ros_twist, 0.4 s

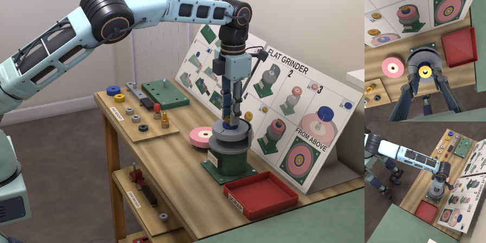R 661 -4 178, 0 0 -100, 1 -100 0, 32. Base. Camera 47 -1066 798, 36 81 -46, 91 -41 -2

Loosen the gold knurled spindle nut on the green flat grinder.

twist: {linear: {x: 0.000, y: 0.000, z: 0.000}, angular: {x: 0.00, y: 0.00, z: 0.03}}
gripper: {position: 0.044}
cmd_vel: {linear: {x: 0.000, y: 0.000}, angular: {z: 0.000}}
